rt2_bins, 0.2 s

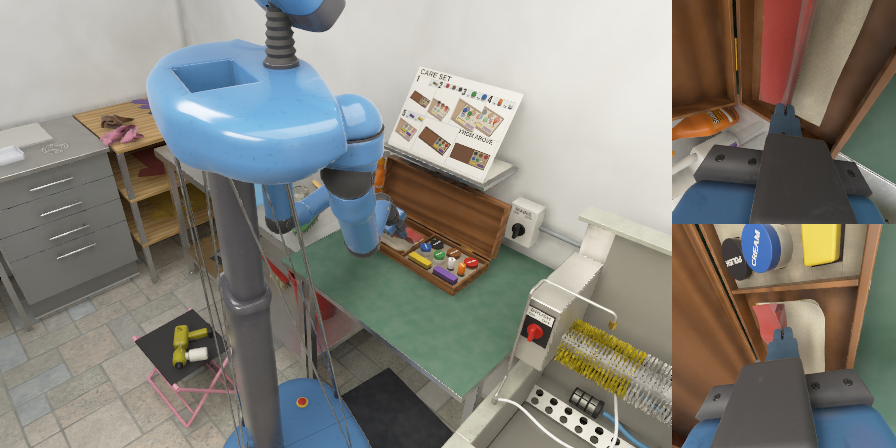R 540 191 921, 55 14 -82, -80 -20 -57, 2. L 493 373 922, 55 14 -82, -80 -20 -57, 2. Base. Camera -358 -998 1949, 38 74 -56, 89 -46 0

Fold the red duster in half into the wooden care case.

0 120 126 122 128 128 128 240 120 126 122 128 128 128 255 128 128 128
